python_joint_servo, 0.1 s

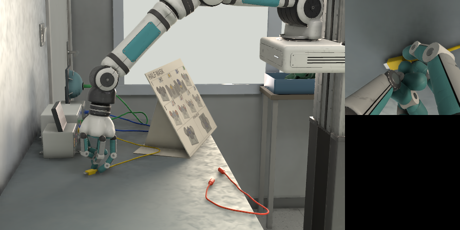R joints -22 75 58 6 38 -130, 720 283 18, 13 12 -98, -84 53 -5, 27, tips 0 32 91, 17 -9 147, 14 16 147, 9 -6 126, 18 4 106. Torso joints 850. Base. Camera 616 1827 515, -8 -97 -22, -100 8 1
arm.servo_j([-0.382, 1.302, 1.015, 0.099, 0.658, -2.274])
arm.gripper.move(0.027)
arm.move_thumb(0.000, 0.032, 0.091)
arm.move_index(0.017, -0.009, 0.147)
arm.move_middle(0.014, 0.016, 0.147)
arm.move_ring(0.009, -0.006, 0.126)
arm.move_little(0.018, 0.004, 0.106)
torso.move(0.850)
base.move(0.000, 0.000, 0.000)

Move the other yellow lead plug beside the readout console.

arm.servo_j([-0.382, 1.308, 1.007, 0.099, 0.660, -2.274])
arm.gripper.move(0.029)
arm.move_thumb(0.000, 0.028, 0.100)
arm.move_index(0.021, -0.005, 0.147)
arm.move_middle(0.012, 0.016, 0.148)
arm.move_ring(0.010, -0.014, 0.115)
arm.move_little(0.022, 0.007, 0.097)
